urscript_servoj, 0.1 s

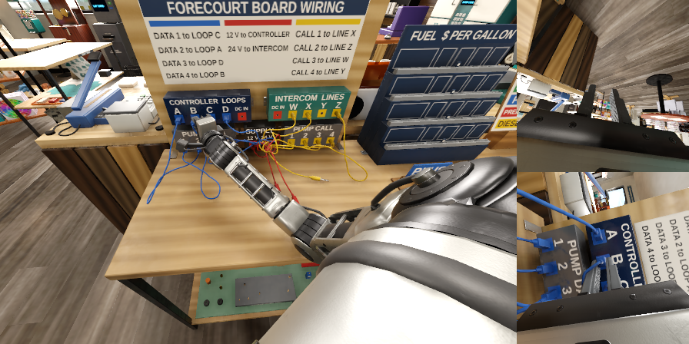R joints 22 12 -10 92 -24 -28 127, 656 -255 174, 99 -11 0, 0 0 100, 13. L joints 69 84 -55 129 68 -74 47, 445 328 243, 65 0 -76, 0 100 0, 27. Torso joints 443. Base. Head -40 43. Camera 103 -54 472, 56 -47 -68, -64 -77 0
servoj([0.3919, 0.2047, -0.1807, 1.6105, -0.4269, -0.4955, 2.2125]) # right
rq_move(225) # right
servoj([1.1978, 1.4594, -0.9620, 2.2548, 1.1900, -1.2842, 0.8149]) # left
rq_move(193) # left
set_torso([0.443])
set_base([0.000, 0.000, 0.0000])
set_head([-0.6958, 0.7505])

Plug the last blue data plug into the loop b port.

servoj([0.3995, 0.1816, -0.1761, 1.5941, -0.4524, -0.4791, 2.2180]) # right
rq_move(240) # right
servoj([1.1959, 1.4616, -0.9632, 2.2521, 1.1908, -1.2793, 0.8121]) # left
set_base([0.000, 0.000, 0.0001])
set_head([-0.6945, 0.7505])
